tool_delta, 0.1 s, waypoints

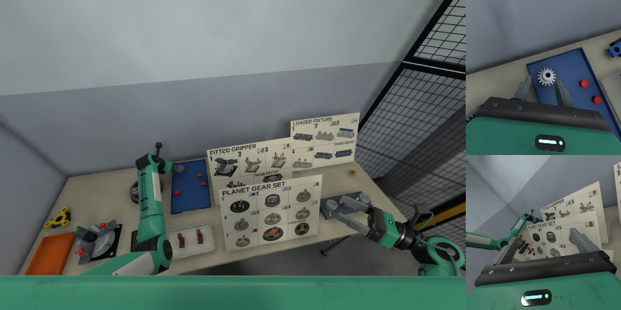R 341 504 232, -79 10 61, 58 43 69, 110. L -331 742 585, 17 80 57, 95 1 -30, 49. Base. Camera 833, 0 75 67, 100 0 0

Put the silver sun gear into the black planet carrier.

R500500500 L514511527492501510500 B500500499
